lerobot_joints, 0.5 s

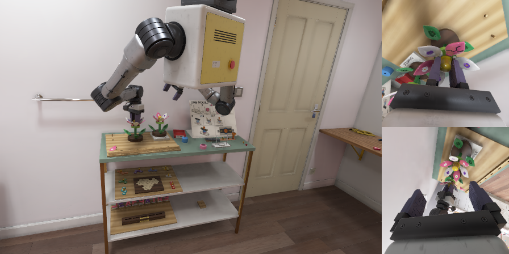R joints 7 29 -11 134 39 -101 -53, 408 -225 1024, 39 26 -88, -92 7 -38, 94. L joints 47 8 -71 77 46 -90 164, 492 -20 868, 0 1 -100, 98 21 0, 22. Torso joints 775. Base. Camera -567 759 1280, 59 -74 -32, -76 -64 8
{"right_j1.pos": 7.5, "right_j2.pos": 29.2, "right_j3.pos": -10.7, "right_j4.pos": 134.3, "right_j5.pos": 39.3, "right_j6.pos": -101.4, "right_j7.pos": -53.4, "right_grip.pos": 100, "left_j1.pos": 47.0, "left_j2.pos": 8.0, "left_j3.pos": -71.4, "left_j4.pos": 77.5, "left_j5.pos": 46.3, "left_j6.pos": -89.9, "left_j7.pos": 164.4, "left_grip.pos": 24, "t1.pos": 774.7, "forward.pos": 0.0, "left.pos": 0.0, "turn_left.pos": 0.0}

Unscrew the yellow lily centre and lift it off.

{"right_j1.pos": 7.5, "right_j2.pos": 29.3, "right_j3.pos": -10.7, "right_j4.pos": 134.4, "right_j5.pos": 39.4, "right_j6.pos": -101.5, "right_j7.pos": -53.4, "right_grip.pos": 100, "left_j1.pos": 46.3, "left_j2.pos": 7.7, "left_j3.pos": -70.4, "left_j4.pos": 77.4, "left_j5.pos": 45.5, "left_j6.pos": -90.4, "left_j7.pos": 168.2, "left_grip.pos": 40, "t1.pos": 774.4, "forward.pos": 0.0, "left.pos": 0.0, "turn_left.pos": 0.0}
